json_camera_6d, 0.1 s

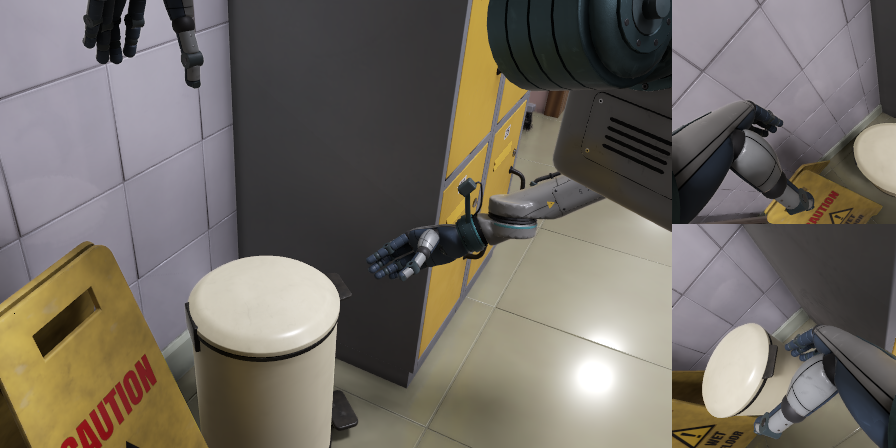R 87 73 1086, -77 57 -29, -41 -10 91, 93, tips 15 -10 122, 21 103 119, 4 105 123, -13 105 119, -28 102 98. L -195 -176 703, -5 85 53, 79 36 -50, 93, tips 15 10 122, 21 -103 119, 4 -105 123, -13 -106 119, -28 -102 98. Camera 1036, 4 -85 -53
{"right": {"position": [0.087, 0.073, 1.086], "rotation": [-0.484, -0.818, -0.311, -0.410, -0.102, 0.907], "gripper": 0.093, "thumb": [0.015, -0.010, 0.122], "index": [0.021, 0.103, 0.119], "middle": [0.004, 0.105, 0.123], "ring": [-0.013, 0.105, 0.119], "little": [-0.028, 0.102, 0.098]}, "left": {"position": [-0.195, -0.176, 0.703], "rotation": [0.614, -0.394, 0.683, 0.788, 0.356, -0.502], "gripper": 0.093, "thumb": [0.015, 0.010, 0.122], "index": [0.021, -0.103, 0.119], "middle": [0.004, -0.105, 0.123], "ring": [-0.013, -0.106, 0.119], "little": [-0.028, -0.102, 0.098]}}

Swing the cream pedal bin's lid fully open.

{"right": {"position": [0.087, 0.104, 1.105], "rotation": [-0.419, -0.877, -0.235, -0.388, -0.061, 0.920], "gripper": 0.093, "thumb": [0.015, -0.010, 0.122], "index": [0.021, 0.103, 0.119], "middle": [0.004, 0.105, 0.123], "ring": [-0.013, 0.105, 0.119], "little": [-0.028, 0.101, 0.098]}, "left": {"position": [-0.195, -0.176, 0.703], "rotation": [0.614, -0.394, 0.684, 0.788, 0.356, -0.502], "gripper": 0.093, "thumb": [0.015, 0.010, 0.122], "index": [0.021, -0.103, 0.119], "middle": [0.004, -0.105, 0.123], "ring": [-0.013, -0.106, 0.119], "little": [-0.028, -0.102, 0.098]}}
